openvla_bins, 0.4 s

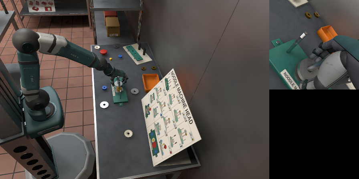R -104 -43 1163, -7 68 73, 89 -29 35, 54, tips 14 9 125, 24 78 126, 6 78 126. Base. Camera 883, 7 -68 -73

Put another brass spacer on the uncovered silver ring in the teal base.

128 124 124 128 128 128 144 129 133 128 128 126 128 128 125 128 128 128 128
